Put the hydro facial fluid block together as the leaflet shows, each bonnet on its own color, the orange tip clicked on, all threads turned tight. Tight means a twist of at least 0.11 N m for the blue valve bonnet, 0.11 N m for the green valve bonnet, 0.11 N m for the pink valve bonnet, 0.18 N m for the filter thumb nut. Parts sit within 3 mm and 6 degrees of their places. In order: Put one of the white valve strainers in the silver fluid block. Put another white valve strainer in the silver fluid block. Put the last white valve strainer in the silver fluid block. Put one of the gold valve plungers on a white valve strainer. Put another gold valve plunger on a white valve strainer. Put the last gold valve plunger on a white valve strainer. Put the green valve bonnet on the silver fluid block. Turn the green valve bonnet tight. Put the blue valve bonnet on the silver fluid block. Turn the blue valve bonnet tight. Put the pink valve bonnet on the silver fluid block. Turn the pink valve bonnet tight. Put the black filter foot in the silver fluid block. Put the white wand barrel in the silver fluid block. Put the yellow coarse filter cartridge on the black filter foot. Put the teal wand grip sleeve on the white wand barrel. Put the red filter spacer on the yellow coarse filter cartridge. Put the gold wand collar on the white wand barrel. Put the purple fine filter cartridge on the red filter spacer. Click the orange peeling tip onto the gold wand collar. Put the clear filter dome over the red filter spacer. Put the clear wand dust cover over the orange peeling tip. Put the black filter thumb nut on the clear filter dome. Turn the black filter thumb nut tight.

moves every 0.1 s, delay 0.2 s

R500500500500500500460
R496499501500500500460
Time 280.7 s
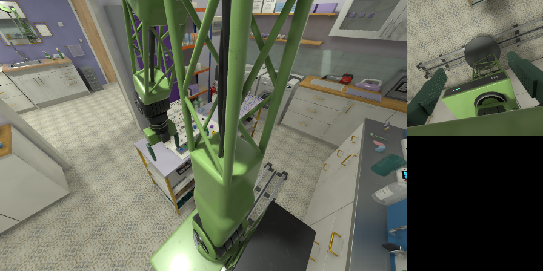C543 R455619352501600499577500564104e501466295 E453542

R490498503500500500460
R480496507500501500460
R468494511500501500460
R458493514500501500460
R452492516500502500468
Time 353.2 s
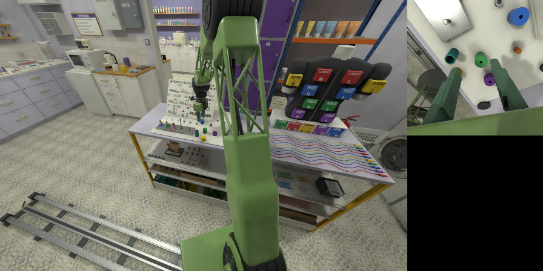C540 R493636452500600501546500589048e512496367 E484540

R510531499
R505527499
R501518500
R500508500
hold
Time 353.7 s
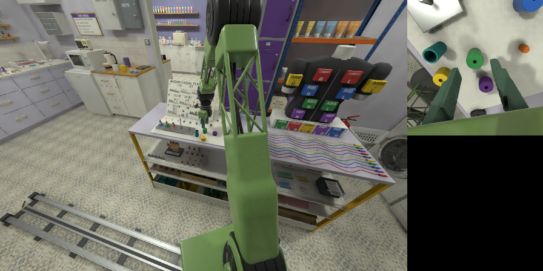C540 R499649451500600500544501590048e515501373 E484540

hold
R500501500
hold
R499505500
R499511500
R499519500
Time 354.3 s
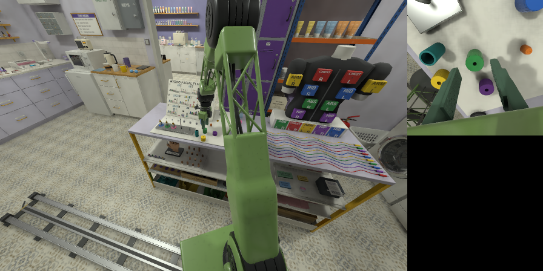C540 R499651451500600500544500590048e515502374 E484540

R500522500
R500518501
R500513500
R500507500
R500502500501500500480
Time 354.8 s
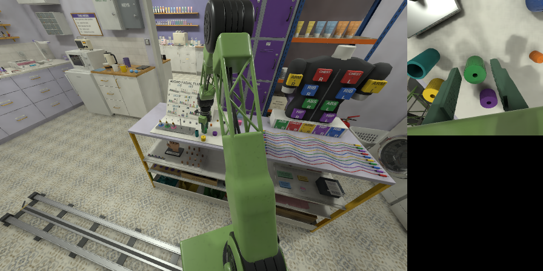C540 R499660451500600500544500590048e513506380 E484540

hold
hold
hold
hold
R500494500
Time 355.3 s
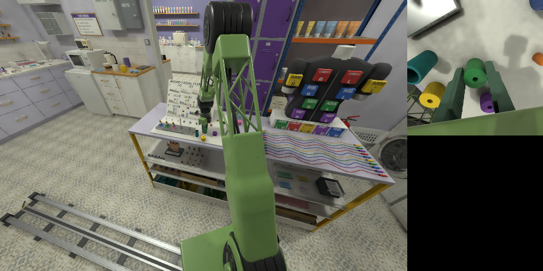C540 R499662451500600500544500590032e513507381 E484540

R500486500
R500472500
R499462500
R499453500
R497452500
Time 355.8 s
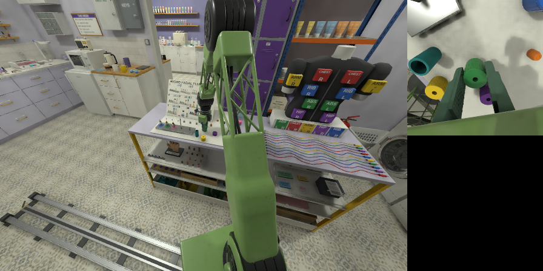C540 R499655451500600501544500590031e514503376 E484540

R493461501499499500500
R488473503499497500500
R486485504500491500500
R485490503500483500500
R479494504500475500500
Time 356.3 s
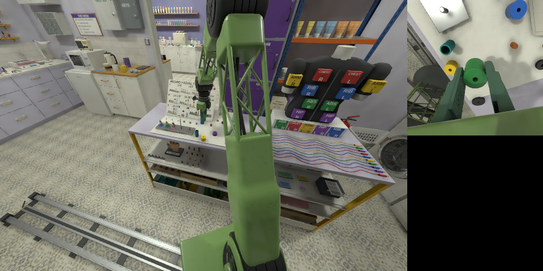C540 R496633452500600500542500591031e515495365 E484540

R471497506500469500500
R464498507500466500500
R460499508500464500500
R458501509501463500500
R457500509501462500500
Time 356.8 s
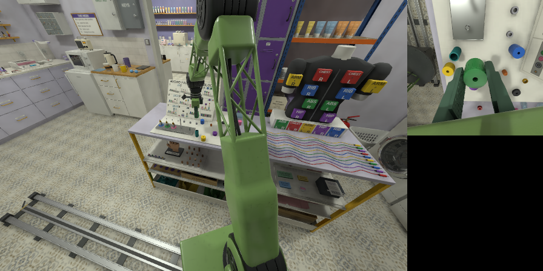C540 R482629454500600500494500600031e508496365 E484540

R457500509500462500500
R457501509500462500500
R457500508500462500500
R457500508500462501500
R461500508500466501500
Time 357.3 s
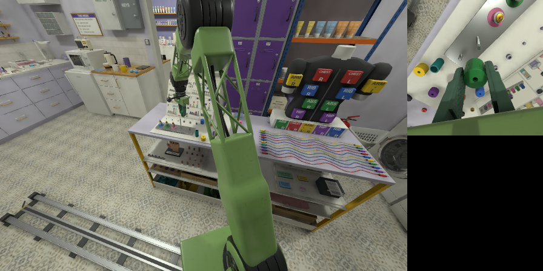C540 R458629459501600500428500570031e495502370 E484540

R467500507500470500500
R476500505500475500500
R483501503500478500500
R487502502500477500500
R487502503500477501500
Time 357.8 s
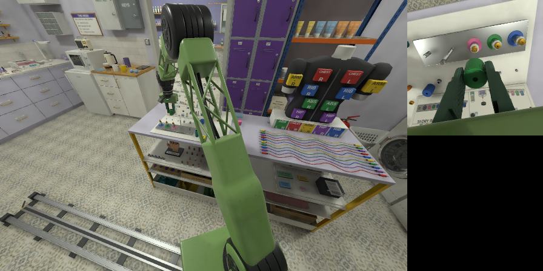C540 R439629463500600500401500515031e484509373 E484540

R486504503500483501500
R485509503500491500500
R484519503
R485526503
R491524502
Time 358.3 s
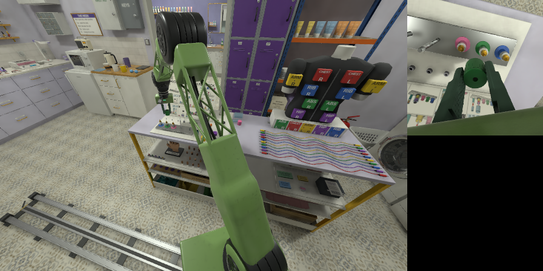C540 R431632465500600500402500481031e479513376 E484540

R497516501
R500508500
hold
hold
hold
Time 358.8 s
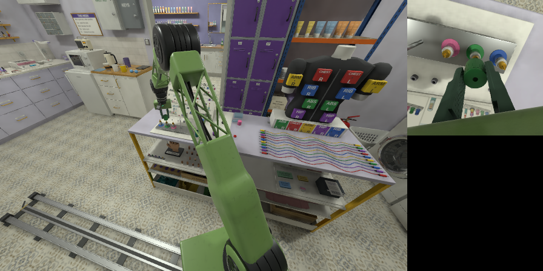C540 R427642466500600500402500481031e475518380 E484540

R499507500
R499513500
R499516500
R500514500
R500510500
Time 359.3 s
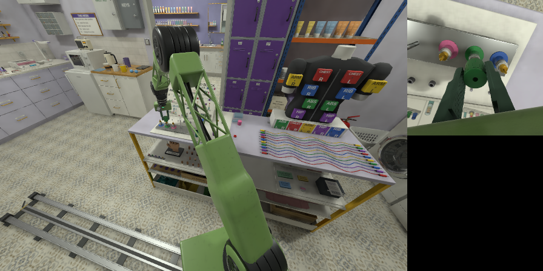C540 R426646466500600500402500481031e474519380 E484540

R500506500
hold
R500501500
R500501499
R501501499
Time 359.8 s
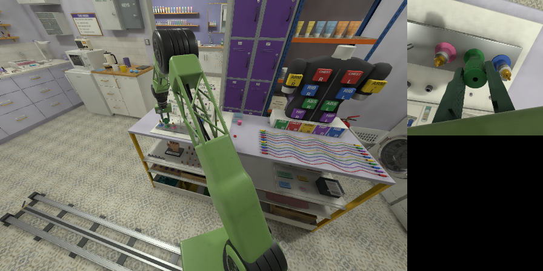C540 R426650466500600500402500481031e473521382 E484540

hold
R501502501
R500503501
hold
R499504500501499500500
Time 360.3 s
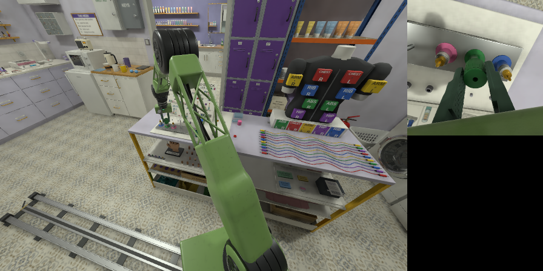C540 R426650466500600500402500481031e473521382 E484540

hold
hold
hold
R500498500
R500494500
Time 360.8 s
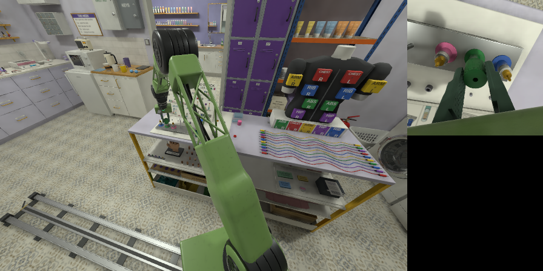C540 R426650466500600500402500480031e473521382 E484540

R500493500
hold
hold
hold
hold
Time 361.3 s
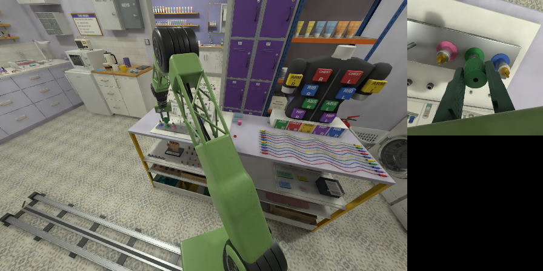C540 R426648466500600500402500480031e474520381 E484540

R500501500501500501500
R500502500502500502500
R500502500503500502500
R500503500503500502500
R500503500502500501500
